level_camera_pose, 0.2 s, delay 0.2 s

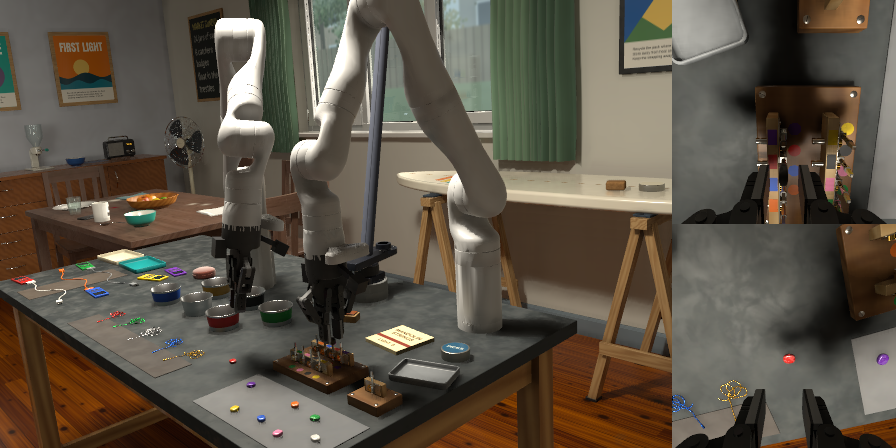R -222 382 1210, -15 99 -5, 40 1 -92, 28. L -42 425 1123, 0 100 0, -75 0 -66, 22. Camera 511, -2 20 98, 100 8 0
R444596552485599495540501408028 L490606531500600500425500434022

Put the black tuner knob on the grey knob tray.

L490608531
